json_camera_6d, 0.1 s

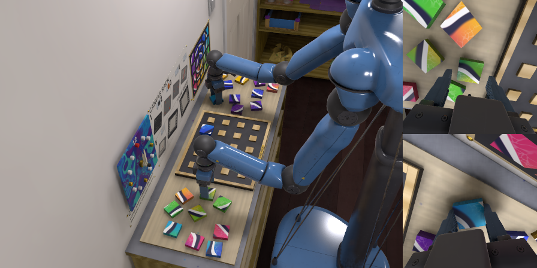R 70 -169 1966, 6 71 71, -36 -65 67, 51. L 22 197 1555, 6 70 71, 27 -69 67, 67. Base. Camera 1299, -6 -70 -71
{"right": {"position": [0.070, -0.169, 1.966], "rotation": [-0.932, 0.291, -0.217, -0.359, -0.646, 0.674], "gripper": 0.051}, "left": {"position": [0.022, 0.197, 1.555], "rotation": [-0.962, -0.149, 0.227, 0.265, -0.694, 0.669], "gripper": 0.067}, "base": [0.000, 0.000, 0.000]}

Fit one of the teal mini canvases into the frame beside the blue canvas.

{"right": {"position": [0.070, -0.175, 1.961], "rotation": [-0.932, 0.291, -0.218, -0.359, -0.647, 0.673], "gripper": 0.045}, "left": {"position": [0.023, 0.197, 1.554], "rotation": [-0.962, -0.149, 0.227, 0.265, -0.694, 0.669], "gripper": 0.067}, "base": [0.000, 0.000, 0.000]}
